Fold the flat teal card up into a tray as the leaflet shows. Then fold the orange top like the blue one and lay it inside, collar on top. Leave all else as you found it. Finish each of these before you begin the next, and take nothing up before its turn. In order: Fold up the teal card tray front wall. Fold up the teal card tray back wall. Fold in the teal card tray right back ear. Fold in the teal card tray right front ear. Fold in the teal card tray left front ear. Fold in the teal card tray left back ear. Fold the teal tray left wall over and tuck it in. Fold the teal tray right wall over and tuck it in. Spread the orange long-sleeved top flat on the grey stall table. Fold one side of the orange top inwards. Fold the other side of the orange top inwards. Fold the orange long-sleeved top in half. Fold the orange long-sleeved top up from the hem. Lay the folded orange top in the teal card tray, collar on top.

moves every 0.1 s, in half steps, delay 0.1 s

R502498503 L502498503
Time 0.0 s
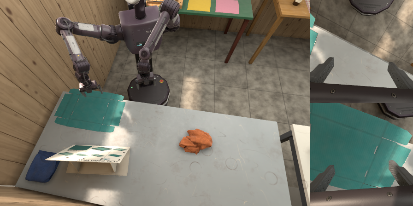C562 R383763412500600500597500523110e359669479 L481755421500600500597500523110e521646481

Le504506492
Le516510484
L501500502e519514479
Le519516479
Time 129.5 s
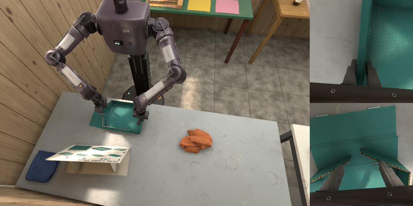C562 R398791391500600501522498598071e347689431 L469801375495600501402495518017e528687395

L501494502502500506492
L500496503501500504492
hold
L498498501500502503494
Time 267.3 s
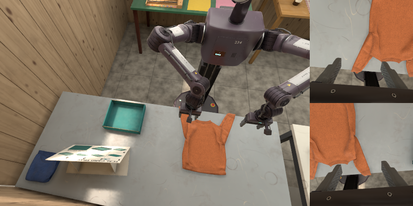C562 R544730348500600500402500517080e504635407 L630730333500600500401500517080e689636374

hold
L501498504
hold
hold
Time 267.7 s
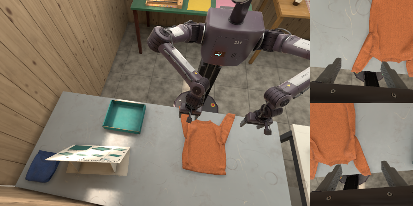C562 R545730348500600500402500517080e504635407 L630730333500600500401500517080e689636374

hold
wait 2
R500500500
hold
R501500502
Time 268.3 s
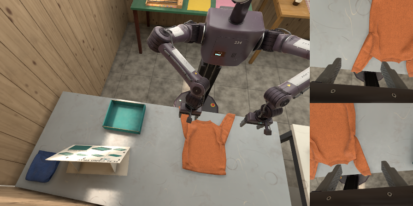C562 R544730348500600500402500517080e504635406 L630730333500600500401500517080e689636374

hold
hold
R504512529497496500500 L506512530497504502500
R506526557494494499500 L514526554494508502500
R509532567493494500500 L516532564494508502500
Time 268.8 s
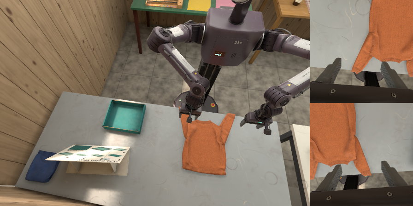C562 R545731350500600499401500516080e503635407 L631732335499600500402499518080e691637374

R509532565493494500500 L513532564492508503500
R507538561493494500500 L516536560492508503500
R506540557493494500500 L513540557494508502500
R508542556493492500500 L513542557494508502500e528536505
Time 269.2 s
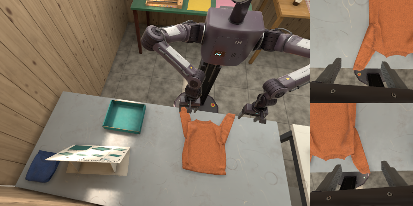C562 R546739364500600493401501512080e495639413 L634739349497600494403499525080e700641378

R506546557493492500503e475540510 L513544557492510503503e532544507
R508546556493494500500e469560512 L513546557493510505500e532550507
R507548554493492500500e475556510 L513548552492510503500e527552508
R507552551493492500500e481548508 L510552549492510503500e526556509
